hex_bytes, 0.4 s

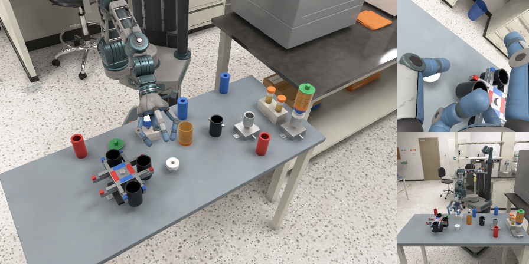R -91 895 807, 27 65 -71, -93 -1 -37, 63, tips 0 -41 157, 93 0 158, 0 41 157, 24 0 99. Base. Camera 1055, 3 73 69, 100 -4 0

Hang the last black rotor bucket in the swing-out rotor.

7223E06B48F880573B9C6800800800800800800800800800800800800800800800
